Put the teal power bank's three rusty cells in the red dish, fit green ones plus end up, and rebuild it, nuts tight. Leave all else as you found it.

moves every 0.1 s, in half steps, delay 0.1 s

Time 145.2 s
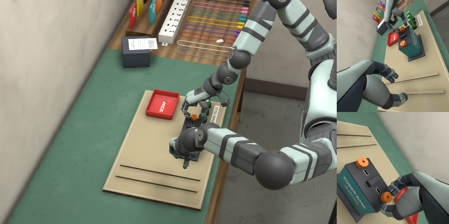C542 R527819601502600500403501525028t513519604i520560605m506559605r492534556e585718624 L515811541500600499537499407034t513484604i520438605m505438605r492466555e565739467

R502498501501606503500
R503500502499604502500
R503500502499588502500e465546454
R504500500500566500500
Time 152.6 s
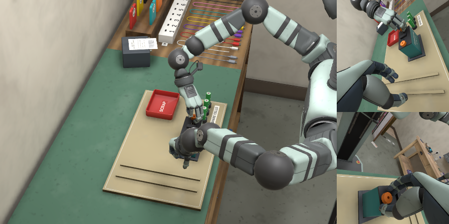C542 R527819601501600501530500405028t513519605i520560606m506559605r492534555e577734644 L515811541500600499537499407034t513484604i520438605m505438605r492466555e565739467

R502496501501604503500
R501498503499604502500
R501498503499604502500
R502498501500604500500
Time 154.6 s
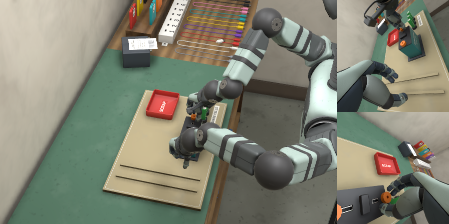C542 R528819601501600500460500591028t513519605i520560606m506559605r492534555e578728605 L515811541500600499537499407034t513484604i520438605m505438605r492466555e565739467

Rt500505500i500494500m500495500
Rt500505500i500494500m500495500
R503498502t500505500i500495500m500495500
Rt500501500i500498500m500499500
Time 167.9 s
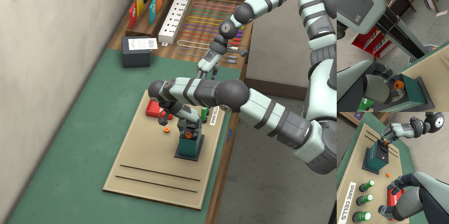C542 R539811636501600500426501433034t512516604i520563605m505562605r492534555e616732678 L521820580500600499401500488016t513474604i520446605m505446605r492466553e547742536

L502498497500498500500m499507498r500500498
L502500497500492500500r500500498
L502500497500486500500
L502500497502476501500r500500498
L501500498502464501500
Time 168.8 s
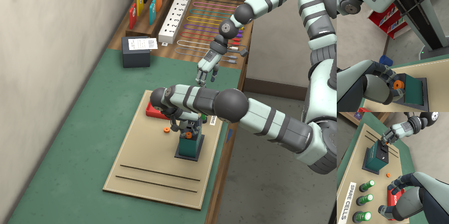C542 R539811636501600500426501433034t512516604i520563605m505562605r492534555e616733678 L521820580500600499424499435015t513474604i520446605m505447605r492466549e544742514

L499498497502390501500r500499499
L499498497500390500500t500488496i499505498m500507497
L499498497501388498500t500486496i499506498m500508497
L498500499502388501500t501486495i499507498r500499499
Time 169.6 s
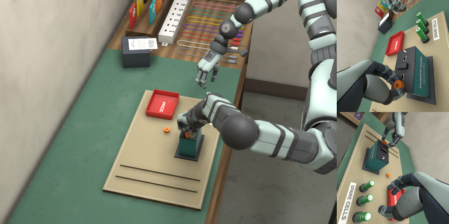C542 R540811636501600500426501433034t512516604i520563605m505562605r492534555e616733679 L522820579501600499569499428015t513474604i520446605m505447606r492464547e547737504

L501500498500398500500
L501500498500394500500t500488497
L501502498500390500500t500488497e547472650
L501502498499388502500t500487496i500504499e568474651
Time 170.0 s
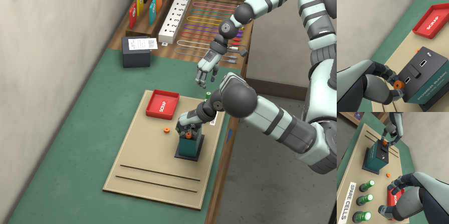C542 R539811636501600500426501433034t512516604i520563605m505562605r492534555e616733679 L522820580501600499600499497015t512475605i519446605m505447606r492464547e553730532

L500500496499394502500t502486495i500505499m500507497e559498624
L500500496500414500500t502485495e540514587
L500500496502440501500t502486496
L500500496502470501500
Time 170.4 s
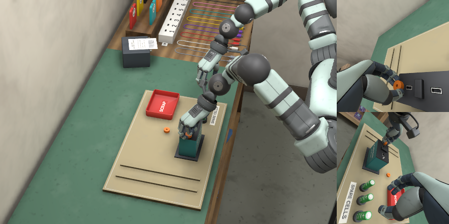C542 R540811637501600500426501433034t512516604i520563605m505562605r492534555e616733678 L522820580500600499579501562015t512474604i520447605m505447606r492464547e562731552

Lt502485495i499505498m500508496
Lt503485495
Lm499507497
Lt502490497i499503499m499505498
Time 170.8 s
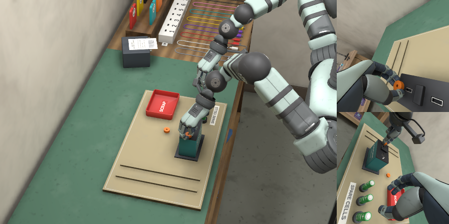C542 R540811636501600500426501433034t512516604i520563605m505562605r492534555e616733679 L522820579500600500573500568015t512475604i520447605m506447605r492464547e562731553

Lt500498500i500501500m500501500
L502500497500504500500t499501500i500500501m501500500
L503498495500508500500i500499500m501499500
L505498496500516500500t499500500m500499500
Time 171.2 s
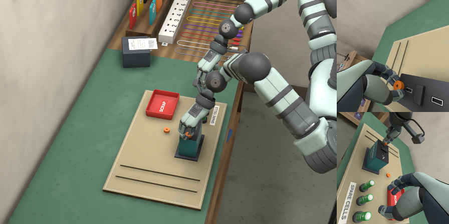C542 R539811636501600500426501433034t512516604i520563605m505562605r492534555e616733679 L522820579500600499575501566017t512476605i520446605m506447605r492464547e562731552

L504500498500532500500t499501500i500499500m500499500
L502498497500554500500t500504500i500496500m500496500
L502498497500574500500t500505500i500494500m500494500r500501503
L502498497500588500500t501503500r500502505
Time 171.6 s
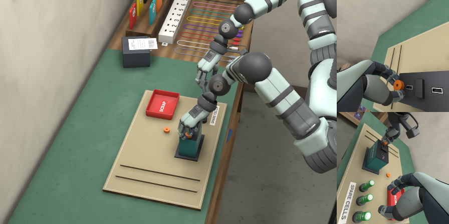C542 R539811637501600500426501433034t512516604i520563605m505562605r492534555e616733679 L522820579500600499591500541023t512479605i520443605m506444605r492464547e562726544

L500498496501594498500i500498500r500502506
L499498497503594499500r500501505
L499498497502594501500r500501504
R501498498 L501498498500594500500
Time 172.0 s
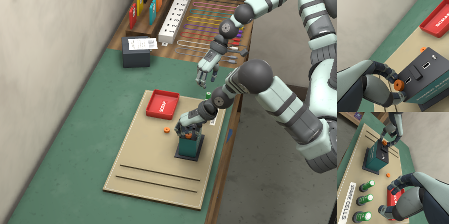C542 R539811636501600500426501433034t512516604i520563605m505562605r492534555e616733679 L522820579501600499596499473028t512481605i520440605m506440605r492466553e557722523

L501498498500594500500
L501498498502590501500
L499498497501578503500
L499498497499558502500
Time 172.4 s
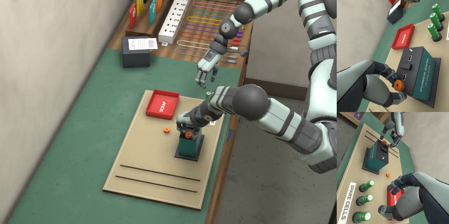C542 R539811636501600500426501433034t512516604i520563605m505562605r492534555e616733679 L521820579500600500559499419028t512481605i520440605m506440605r492467555e553727505

L501498498500530500500
hold
hold
hold
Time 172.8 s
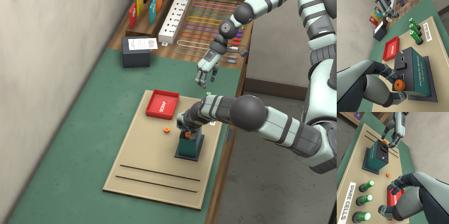C542 R539811636501600500426501433034t512516604i520563605m505562605r492534555e616733679 L521820579500600499542499409028t512481605i520440605m506440605r492467555e553729503

hold
L503500499e504492517
Le511478531
Le516472538
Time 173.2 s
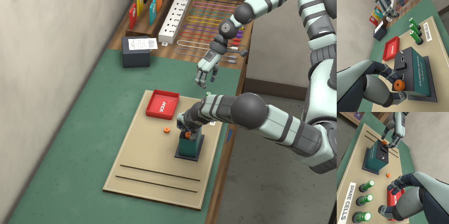C542 R539811636501600500426501433034t512516604i520563605m505562605r492534555e616733679 L521820579500600499542499409028t512481605i520440605m506440605r492467555e554726506

L503498499500504500500e515478536
L501498498500524500500e503496518
L499500497500548500500
L499500497500572500500
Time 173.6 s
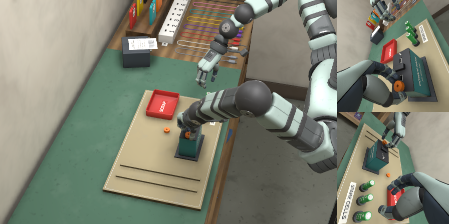C542 R540811637501600500426501433034t512516604i520563605m505562605r492534555e616733679 L521820579500600499525499403028t512481605i520440605m506440605r492467555e555724510

L499500497500588500500
L501500498500596500500
L503500499500600500500
L504500500500600500500
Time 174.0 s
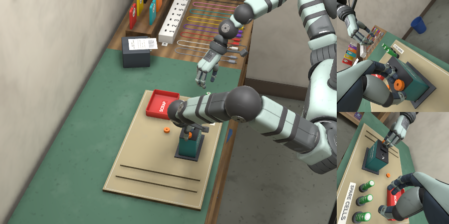C542 R539811636501600500426501433034t512516604i520563605m505562605r492534555e616733679 L521820579500600499449499414028t512481605i520440605m506440605r492467555e549732516

L504500500500598500500
L504500498500598500500
L502500497500600500500
L504498498498598499500
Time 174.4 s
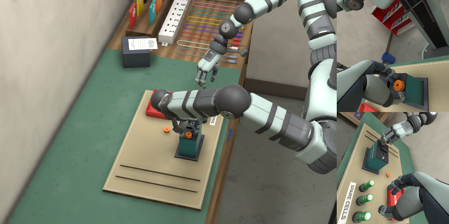C542 R539811636501600500426501433034t512516604i520563605m505562605r492534555e616733679 L521820580500600500407500462028t512481605i520440605m506440605r492467555e546741530

L504498498497598501500
L504500498499598502500
L505500496500598500500
L505498496500598500500e523520564
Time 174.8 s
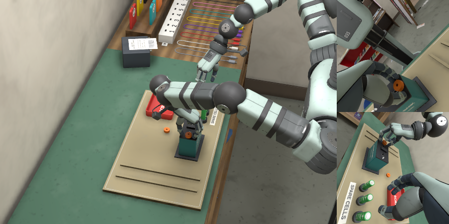C542 R539811637501600500426501433034t512516604i520563605m505562605r492534555e616733679 L521820580500600500406500534028t512481605i520440605m506440605r492467555e547749544

L505498496500594500500
L504498498498580499500
L504500498498562499500
L502500497500534500500
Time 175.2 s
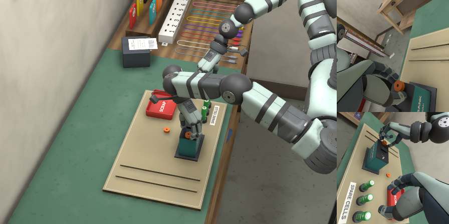C542 R540811637501600500426501433034t512516604i520563605m505562605r492534555e616733679 L522820580501600499442501582028t512481605i520440605m506440605r492467555e553750555

hold
hold
hold
Lt500497500i500501500m499502500
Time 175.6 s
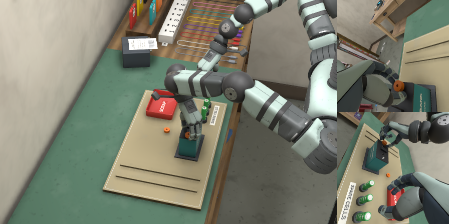C542 R539811636501600500426501433034t512516604i520563605m505562605r492534555e616733679 L521820580501600499446501584028t512481605i520440605m506440605r492467555e554750556

Lt500494500i500504500m499505500
Lm500505500
Lt500495500i500504500m500505500
Lt500499500i500504500m500505500
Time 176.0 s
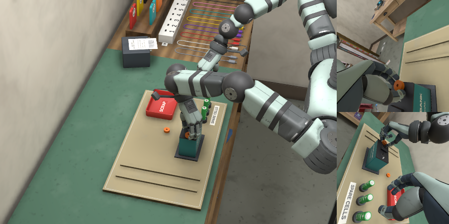C542 R539811637501600500426501433034t512516604i520563605m505562605r492534555e616733679 L521820580500600499446501584019t513476605i520444605m505445605r492467555e554750556

Li500504500
Lt500495499i499500500m500501499
Lt501490497i499501499m500502498r500499499
Lt501485496i499503499m500504498r500500497
Lt501486496i499505499m500505498
L503498495500496500500m500506498r500500498
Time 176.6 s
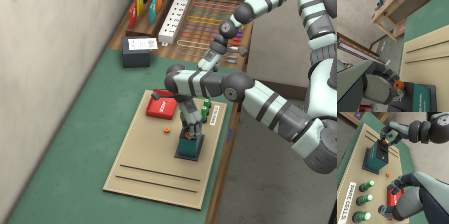C542 R539811637501600500426501433034t512516604i520563605m505562605r492534555e616733679 L521820580501600499446501584015t513474604i520445605m505446605r492466553e554750556

L503498495500478500500r500500498
L503500495502452501500r500500498
L503500495502424501500i500505498r500500498
L503500495500402500500
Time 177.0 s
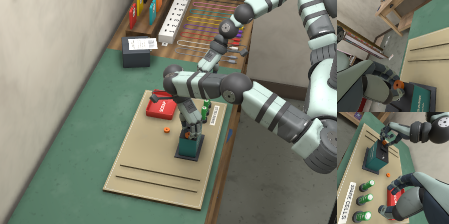C542 R539811637501600500426501433034t512516604i520563605m505562605r492534555e616733679 L521820580500600500421500561015t512474604i520446605m505447605r492466551e550750550

L502500497500392500500r500500498
L502500497500392500500
L505498496500392500500
L505498496502390501500t503487496i499504499r500499499
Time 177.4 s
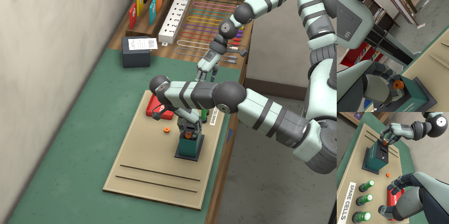C542 R539811636501600500426501433034t512516604i520563605m505562605r492534555e616733679 L521820580500600499400500496015t511474604i520446605m505447605r492466549e546744535

L504498498502390501500
L504498498500390500500
L504498498500390500500
L504498498502392501500r500499499
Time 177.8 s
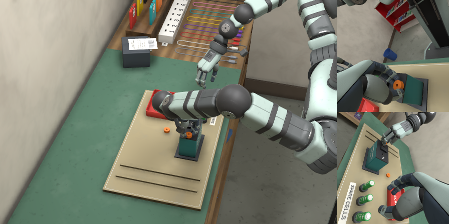C542 R539811636501600500426501433034t512516604i520563605m505562605r492534555e616733679 L521820579500600499435499424015t511474604i520446605m505447605r492465548e548733519

L504498498502392501500
L504498498502390501500
L504498498500390500500
L504500498500392500500
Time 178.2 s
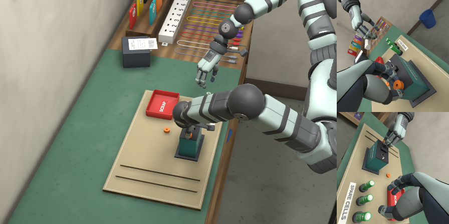C542 R539811636501600500426501433034t512516604i520563605m505562605r492534555e616733679 L522820579500600499510499400015t512473604i520446605m505446605r492464547e555724512

L503500499500394500500t504488497i499505499r500499500
L503498499500394500500
L504500500499396502500
L504500500499396502500
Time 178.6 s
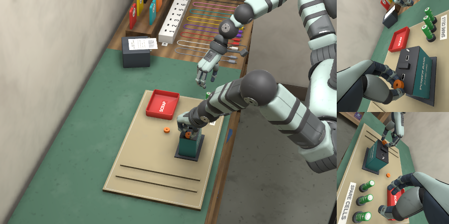C542 R539811636501600500426501433034t512516604i520563605m505562605r492534555e616733679 L522820579501600499578498437015t513473605i520445605m505446605r492464547e563717525

L504500500500394500500
L502500501500392500500
L500500500499390502500e507540587
L500500500499390502500e476562565
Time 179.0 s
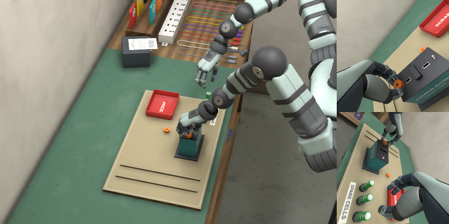C542 R540811637501600500426501433034t512516604i520563605m505562605r492534555e616733679 L522820579501600499599499510015t513473605i520445605m505447605r492464547e569720546

L501502498499406502500e472560551
L501502498500430500500e478552538
L502500497500458500500
hold
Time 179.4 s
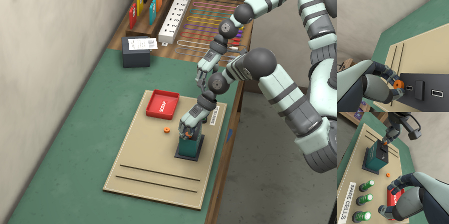C542 R539811637501600500426501433034t512516604i520563605m505562605r492534555e616733678 L522820579500600500576500566015t513474605i520446605m505447605r492464547e564730553

hold
hold
Lt501489496m500504498
L501500498500502500500t500495499i500502500m500502500
L501500498500506500500t500501500i500499500m500499500
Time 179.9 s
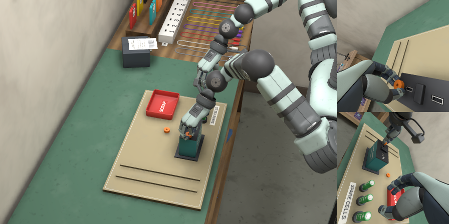C542 R539811636501600500426501433034t512516604i520563605m505562605r492534555e616733679 L522820579500600499573500568015t513474605i520446605m505447605r492464547e564730554

L501500498500514500500
L501500498500530500500i500499500m500499500
L502498497500550500500t500501500i500499500m500499500
L502498497500576500500t500502500i500497500m500497500e488470440
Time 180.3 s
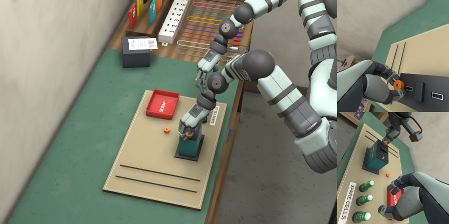C542 R539811637501600500426501433034t512516604i520563605m505562605r492534555e616733679 L522820579500600499587500550019t514476605i520444605m505445605r492464547e564727549

L502498497500596500500t500507500i500494500m500494500r500501502
L502498497503606499500t499505500i500495500r500501504
L500498496503608499500i500498500m500497500r500501504
L500498496502604501500t499500499r500501505
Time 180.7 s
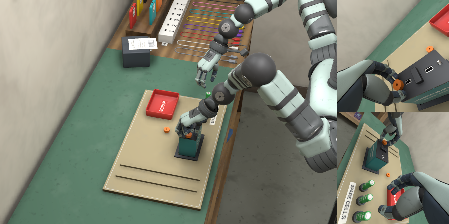C542 R539811636501600500426501433034t512516604i520563605m505562605r492534555e616733679 L522820579501600499599499486029t513481605i520439605m505440605r492465550e560721528

L499498497499602502500i500501500r500501504e478508396
L501498498500604500500i500501500r500501503
L500496500500608500500r500501502
L499498497500610500500
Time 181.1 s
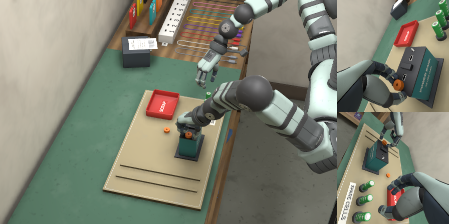C542 R539811636501600500426501433034t512516604i520563605m505562605r492534555e616733679 L522820579501600499562499421028t513481604i520440605m505440605r492466554e555725508

L499500497502610501500
L500500500502608501500
L500500500500608500500
L502500501499608502500
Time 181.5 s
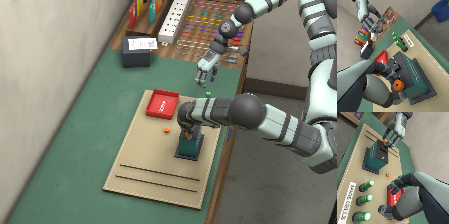C542 R539811636501600500426501433034t512516604i520563605m505562605r492534555e616733679 L521820579500600499476499403028t513481604i520440605m505440605r492466555e550732509

L504498500500608500500
L506498499500608500500
L504500498498608499500
L503500499498608499500
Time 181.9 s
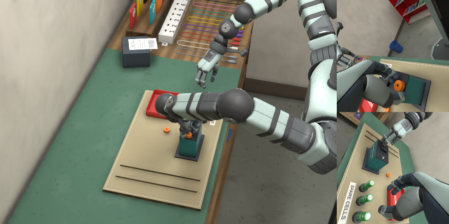C542 R539811636501600500426501433034t512516604i520563605m505562605r492534555e616733679 L521819579500600500419500442028t513481604i520440605m505440605r492466555e546739526

L503500499500608500500
L504498498500608500500
L504498498499606502500
L504500498499606502500
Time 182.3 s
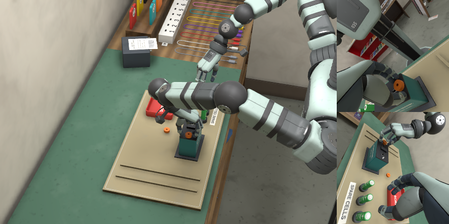C542 R539811637501600500426501433034t512516604i520563605m505562605r492534555e616733679 L521819580500600500402500519028t513481604i520440605m505440605r492466555e548747544

L503500495498604499500e533512571
L503498495498588499500e529510556
L504498498500566500500e518514535
L502500497500536500500
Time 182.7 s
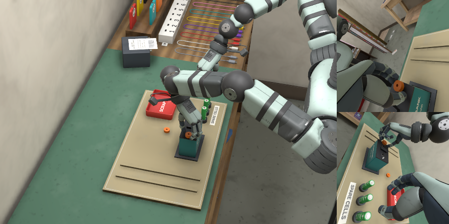C542 R540811637501600500426501433034t512516604i520563605m505562605r492534555e616733679 L521819580500600499437501578028t513481604i520440605m505440605r492466555e554749556

L500500496500512500500
hold
hold
Li500501500m500501500
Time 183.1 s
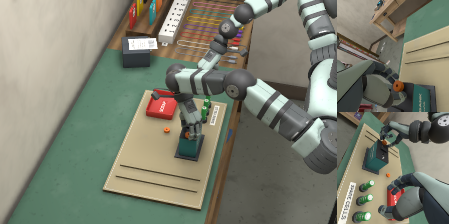C542 R539811636501600500426501433034t512516604i520563605m505562605r492534555e616733679 L521819580500600499446501584028t513481604i520440605m505440605r492466555e555749557

Lt500496500i500505500m500505500
hold
Lt500496500i500505500m500505500
Lt500497500i500505500m500505500
Lt500497500i500504500m500501500
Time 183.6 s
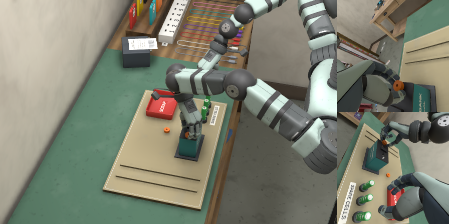C542 R539811636501600500426501433034t512516604i520563605m505562605r492534555e616733679 L521819580500600499446501584019t513477604i520446606m505445606r492466555e555749557

Lt500497501i499500500m500499500
Lt500498499i499503499m500503499
Lt500493498i499505498m500506498r500500498
Li499506498
L504500498500498500500t500493498r500500497
L504500498500480500500t501492498i499506499m499506498
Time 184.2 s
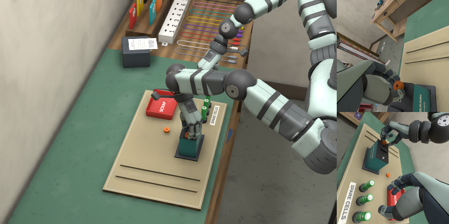C542 R539811636501600500426501433034t512516604i520563605m505562605r492534555e616733679 L521819580500600499445501584016t513475604i520447605m506446605r492466553e555749557

L501500498502454501500r500500498
L502500497502426501500r500500498
L502500497502404501500t501491497i499506498r500500498
L502500497500394500500t501490497i499507498r500500498
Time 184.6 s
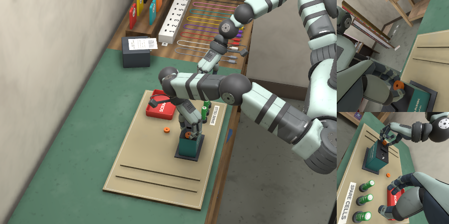C542 R539811636501600500426501433034t512516604i520563605m505562605r492534555e616733679 L521820580500600499411500546015t513475604i520447606m505447605r492466551e549748548

L501498498500392500500i499506498r500500498
L503498499502392501500r500499498
L504500498502392501500
L502498497503392499500
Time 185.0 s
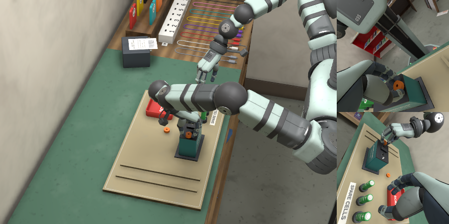C542 R539811636501600500426501433034t512516604i520563605m505562605r492534555e616733679 L522820580500600499405499468015t512475604i520448605m505447605r492466548e546741531

L502498497503390499500
L501498498500390500500r500499499
L501498498500392500500
L502498497502392501500e522466438
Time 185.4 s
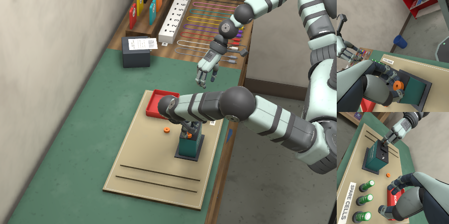C542 R539811636501600500426501433034t512516604i520563605m505562605r492534555e616733679 L522820579501600499458499409015t512475604i520448605m505447605r492465547e549732515

L502500497502392501500
L502500497500392500500
L502498497500390500500
L502500497500392500500
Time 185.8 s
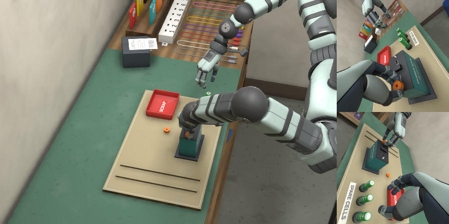C542 R539811636501600500426501433034t512516604i520563605m505562605r492534555e616733679 L522820579501600499538499407015t511474604i520447605m505447605r492464547e555724509

L504500498500396500500
L504500498499396502500e521482582
L503500499497396501500e517496596
L501500498498396499500
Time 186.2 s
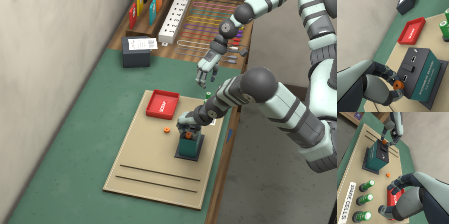C542 R539811637501600500426501433034t512516604i520563605m505562605r492534555e616733679 L522820579500600499592499460015t512474604i520447605m505447605r492464547e561719525

L501502498500392500500
L503500499500390500500
L504500498500390500500
L504500498500406500500
